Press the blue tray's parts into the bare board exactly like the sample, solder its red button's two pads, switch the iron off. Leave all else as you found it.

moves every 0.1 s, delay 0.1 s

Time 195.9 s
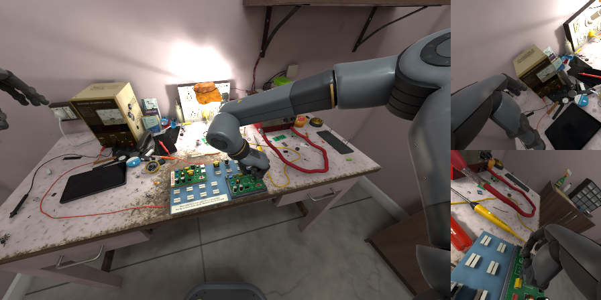C543 R525605333499600502600501507000t517537608i525554609m506544563r487542557e573517304 L376545336500600500520500402096t517513622i529394623m506393625r482393621e374546236 E500543

R500504499
R500504500
hold
hold
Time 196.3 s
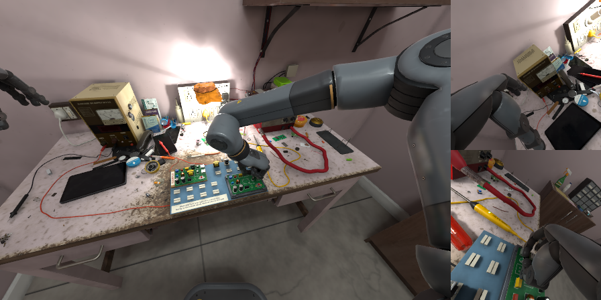C543 R524605334499600502600501507000t517537608i525554609m506544563r487542557e572517304 L376545336500600500520500402096t517513622i529394623m506393625r482393621e374546236 E500543

R500502500t501503499i500497499
R500500500t500500501i500499500
Rt500499500i500501500
Rt500498500i500502500
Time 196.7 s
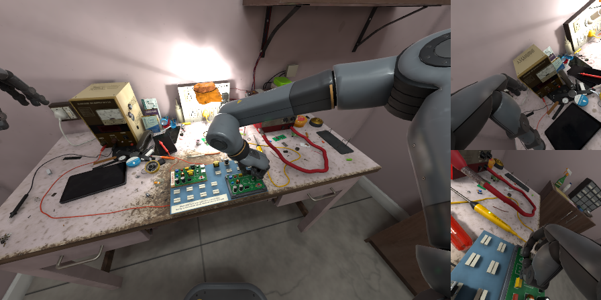C543 R524605333499600502600501507000t517537608i525554609m506544563r487542557e572517304 L376545336500600500520500402096t517513622i529394623m506393625r482393621e374546236 E500543

Rt500497500i500503500
Rt500496500i500504500
R500498500t500498500i500504500m500499505r500499504
R499497501m500499507r500499505
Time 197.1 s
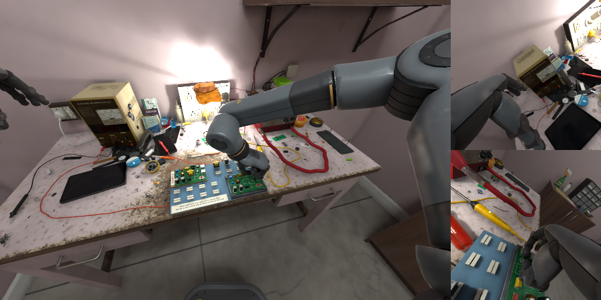C543 R524605333499600502600501507000t517534608i525557609m506544563r487542557e572517304 L376545336500600500520500402096t517513622i529394623m506393625r482393621e374546235 E500543

R493494505t501500500m500499507r500500507
R485492511t501498500i500502500m500500506r500499506
R474493519t500496500i500504500m500501505r500499505
R465496526500499499500t500497500e464506508
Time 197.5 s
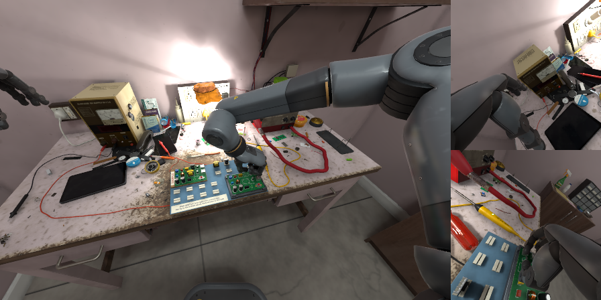C543 R521603336499600502600501507003t517533608i525560609m506543571r487541564e569517305 L376545336500600500520500402096t517513622i529394623m506393625r482393621e374546236 E500543

R464499527t500498500i500502500
R468501524500499499500
R478503517499499500500
R486504511
